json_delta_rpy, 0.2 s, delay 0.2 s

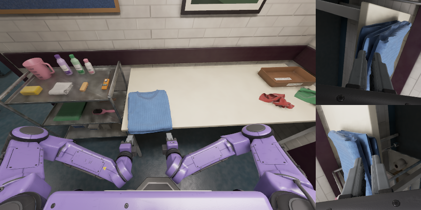R 379 -62 69, 86 6 -51, -51 -3 -86, 15. L 366 154 69, 86 5 -51, 51 3 86, 12. Base. Head 0 52. Camera 125 0 681, 62 0 -78, 0 -100 0

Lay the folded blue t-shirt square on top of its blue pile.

{"right": {"position": {"x": 6.1, "y": 4.8, "z": -11.0}, "rotation": {"roll": -0.5, "pitch": 2.6, "yaw": 0.0}, "grip": 0.00}, "left": {"position": {"x": 6.1, "y": -4.2, "z": -11.0}, "rotation": {"roll": -0.3, "pitch": 2.4, "yaw": 0.1}, "grip": 0.00}}
